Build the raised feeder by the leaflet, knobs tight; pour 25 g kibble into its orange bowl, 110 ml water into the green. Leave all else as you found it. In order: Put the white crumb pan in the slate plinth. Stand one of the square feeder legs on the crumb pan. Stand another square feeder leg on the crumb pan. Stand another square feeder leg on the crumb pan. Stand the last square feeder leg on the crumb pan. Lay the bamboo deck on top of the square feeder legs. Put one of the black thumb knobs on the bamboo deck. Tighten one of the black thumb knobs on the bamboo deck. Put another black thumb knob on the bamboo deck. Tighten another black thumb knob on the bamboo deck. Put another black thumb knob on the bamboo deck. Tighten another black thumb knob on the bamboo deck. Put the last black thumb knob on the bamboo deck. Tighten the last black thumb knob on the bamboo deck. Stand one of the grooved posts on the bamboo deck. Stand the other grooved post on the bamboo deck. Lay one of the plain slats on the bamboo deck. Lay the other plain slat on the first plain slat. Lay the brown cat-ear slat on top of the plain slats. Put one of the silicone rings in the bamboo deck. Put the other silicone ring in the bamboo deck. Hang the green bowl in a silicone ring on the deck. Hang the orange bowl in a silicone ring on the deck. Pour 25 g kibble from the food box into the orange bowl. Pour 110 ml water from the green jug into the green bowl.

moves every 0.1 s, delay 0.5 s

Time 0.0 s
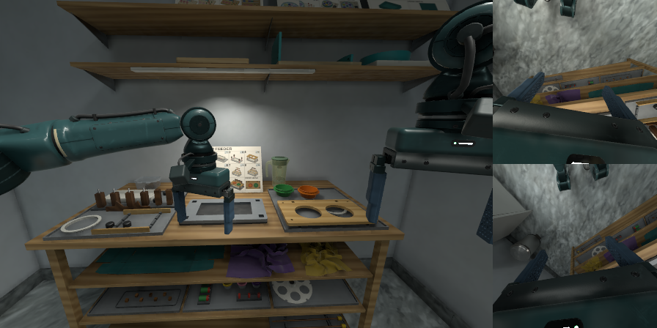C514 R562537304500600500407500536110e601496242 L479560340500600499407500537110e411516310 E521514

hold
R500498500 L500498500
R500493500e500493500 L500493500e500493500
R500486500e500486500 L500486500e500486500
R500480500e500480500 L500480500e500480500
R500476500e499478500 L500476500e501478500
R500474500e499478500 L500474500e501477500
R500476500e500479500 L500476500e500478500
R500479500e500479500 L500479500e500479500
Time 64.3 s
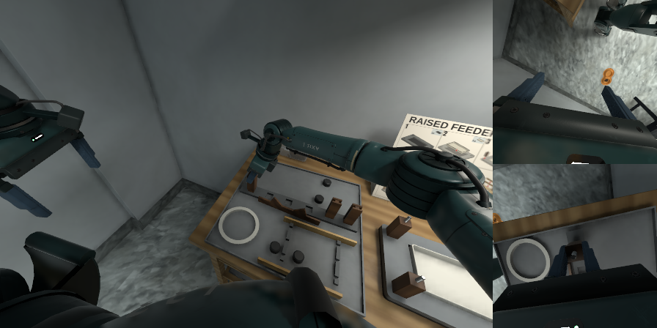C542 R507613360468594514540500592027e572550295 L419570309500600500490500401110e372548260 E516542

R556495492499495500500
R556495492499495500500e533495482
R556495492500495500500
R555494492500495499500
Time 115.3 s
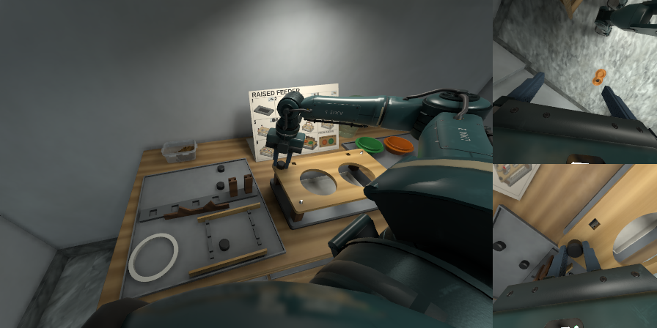C542 R532608367499600501586501449029e596543326 L388571217500600500569500428110e395548150 E466542

R500500500500537500500
R500500500500515500500
R500500500500503500500
hold
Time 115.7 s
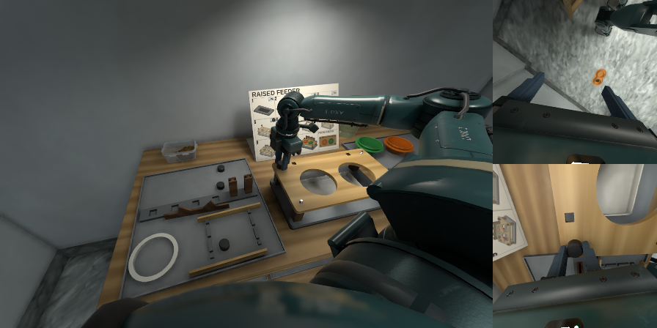C542 R532608367500600501520501402029e596542326 L388570217500600500569500428110e395548150 E466542

R500500500500500500510
R500500500500500500508
hold
hold
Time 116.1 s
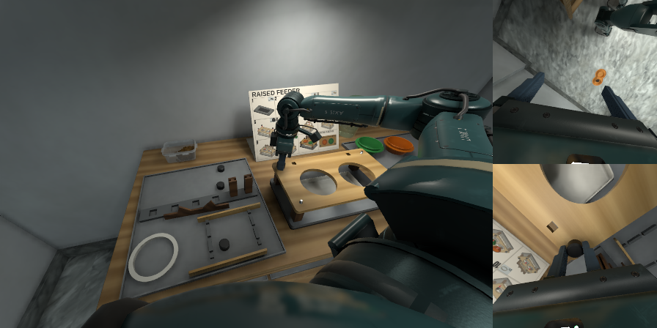C542 R532608367500600501477500403029e596543326 L388570217500600500569500428110e395548150 E466542

R500500500500499500500
R500500500500482500500
R500500500500460500500
R500500500500447500500
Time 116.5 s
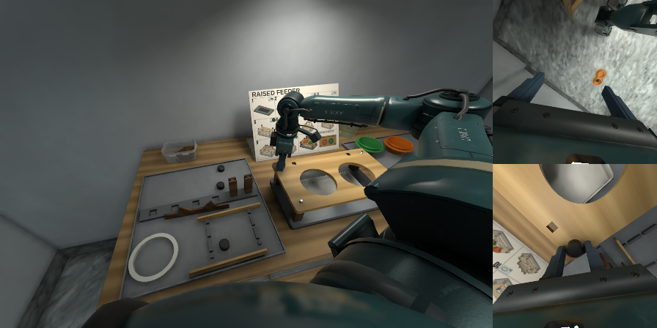C542 R532608367500600500477500403037e596543326 L388570217500600500569500428110e395548150 E466542

R500500500500444500500e500498501
R500500500500444499500
R500500500500443500500
R500501500499444500500
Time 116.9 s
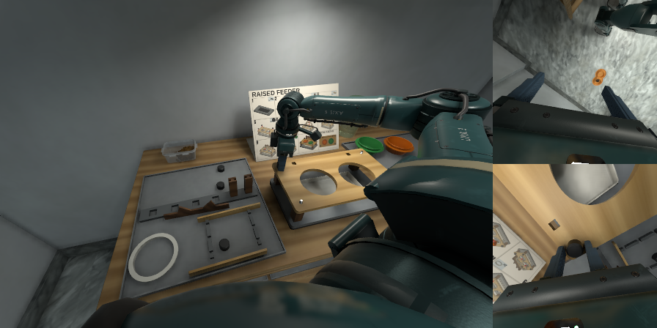C542 R532608367499600500504501400037e596543326 L388570217500600500569500428110e395548150 E466542

R500500500500444500500
R500500500500444500500
R500500500500444500500e500497500 Le500500499
R500500500500444500500
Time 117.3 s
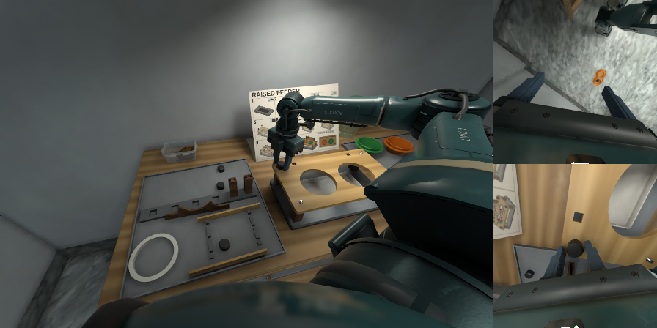C542 R532608367500600500576500435037e596543326 L388571217500600500569500428110e395548149 E466542

R499499500500444500500
R500500500500444500500
R500500500500445500500
R500500500499445500500
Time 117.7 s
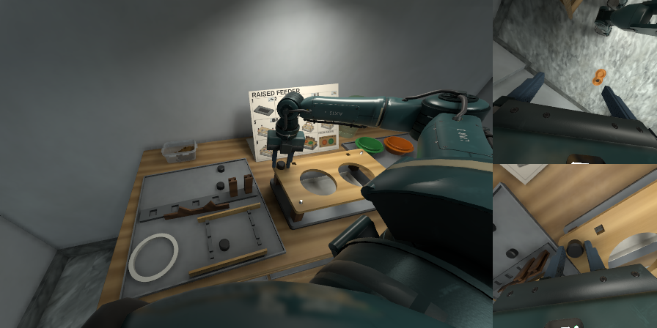C542 R533609367500600500599500512037e595543326 L388571217500600500569500428110e395548149 E466542

R500500500499444500500
R500500500500443500500e500498501
R500500500500445500500
R500500500500444500500
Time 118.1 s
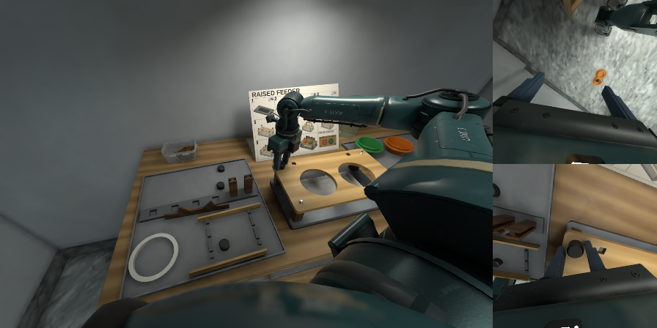C542 R532608367500600501559500581037e596543326 L388571217500600500569500428110e395547149 E466542

R500501500500445500500
R500500500500444500500
R500500500500444500500
R500500500499444500500e499497500 Le499500500
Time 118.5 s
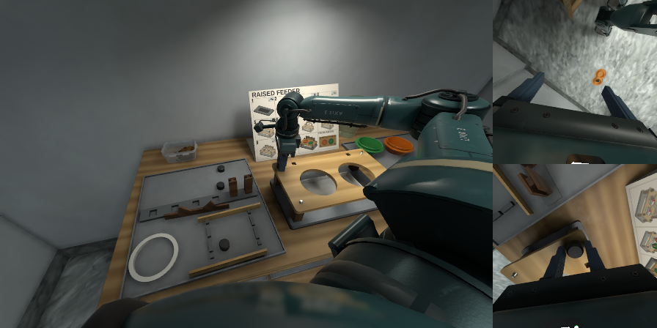C542 R532608367500600500481500598037e595543327 L388571217500600500569500428110e395548149 E466542

R500500500499444500500
R500499500500444500500
R501500500500445500500
R500500500500444500500
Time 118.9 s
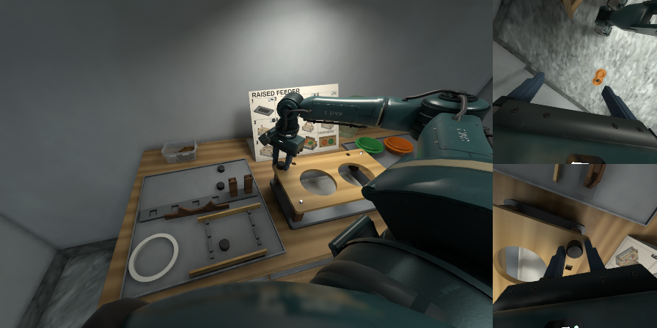C542 R532609367500600501415499553037e596543326 L388571217500600500569500428110e395548149 E466542

R500500500500445500500
R500500500500463500500
R500500500500484500500
hold
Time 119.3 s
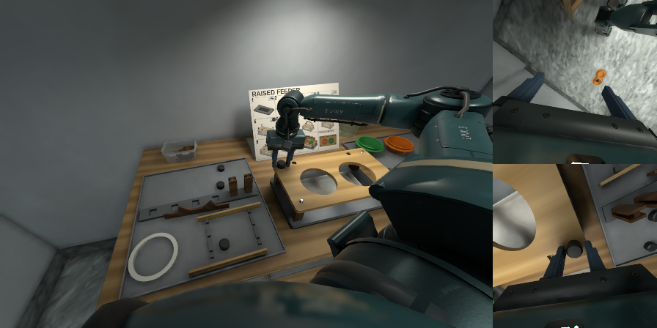C542 R532608367500600500403500474037e596542326 L388570217500600500569500428110e395547149 E466542

R500500500500500500463
hold
hold
hold
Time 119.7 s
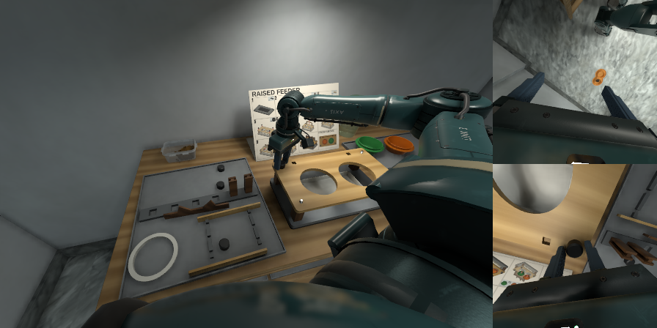C542 R532608367499600500431500428037e596542326 L388570217500600500569500428110e395547149 E466542

R500500500500502499500
R500500500500519500500e499497502
R500501500500540500500 Le500502500
R500501500500552500500
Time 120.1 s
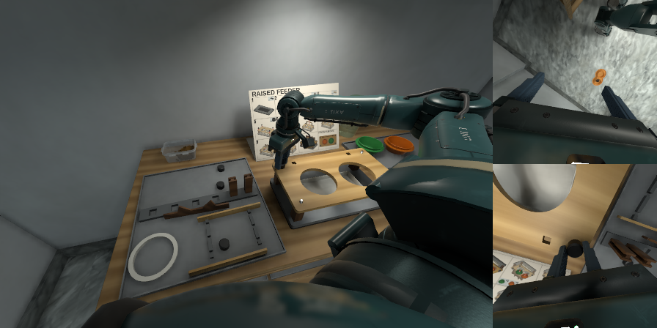C542 R532608367499600500431500428029e596542326 L388570217500600500569500428110e395547149 E466542

R500500500500556500500
R500500500500556500500
R500500500500556500500
R500500500500555500500e500498501
